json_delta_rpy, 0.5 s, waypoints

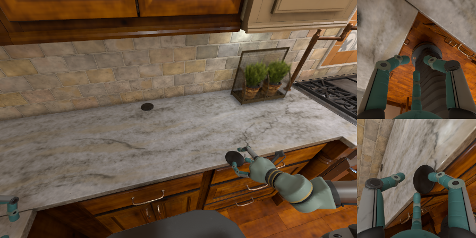R 391 -369 44, 85 7 -51, -51 -5 -86, 57, tips 0 -36 146, 31 19 147, -31 19 147. L 305 382 138, 0 0 -100, 86 -50 0, 35, tips 0 26 147, 22 -12 147, -22 -13 147. Base. Head -14 41. Camera 104 -21 587, 73 -19 -66, -25 -97 0

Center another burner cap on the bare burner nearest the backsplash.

{"right": {"position": {"x": -21.6, "y": -1.4, "z": -42.1}, "rotation": {"roll": 0.2, "pitch": -0.5, "yaw": 0.1}, "thumb": {"thumb_x": 0.0, "thumb_y": -0.1, "thumb_z": 0.0}, "index": {"index_x": -0.3, "index_y": -1.1, "index_z": 0.0}, "middle": {"middle_x": 0.1, "middle_y": -0.4, "middle_z": -0.2}}, "left": {"position": {"x": 0.9, "y": 0.8, "z": -0.6}, "rotation": {"roll": -0.2, "pitch": -0.2, "yaw": -0.1}, "thumb": {"thumb_x": 0.0, "thumb_y": 0.7, "thumb_z": -0.3}, "index": {"index_x": 0.6, "index_y": -0.7, "index_z": -0.3}, "middle": {"middle_x": 0.3, "middle_y": -0.2, "middle_z": 0.3}}, "base": {"forward": 0.5, "left": 0.3, "turn_left": 0.0}}
